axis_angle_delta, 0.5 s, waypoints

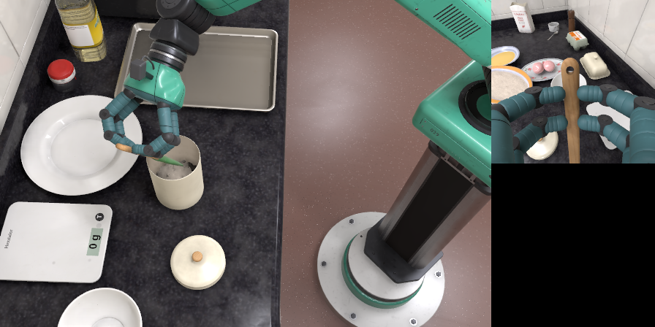R 674 -313 308, 79 38 -48, 43 -90 0, 11, tips 18 -15 130, 18 12 130, -18 12 130, -18 -14 130. Camera 825 120 1002, -35 -37 -86, -75 66 2

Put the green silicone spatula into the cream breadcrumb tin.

position: -2.1 -1.1 -9.8; rotation: -0.36 0.92 -0.16 0.1; gripper: 0.0; thumb: 0.0 0.8 -0.5; index: 0.0 -1.3 -0.7; middle: 0.0 -1.4 -0.8; ring: 0.0 1.6 -1.1
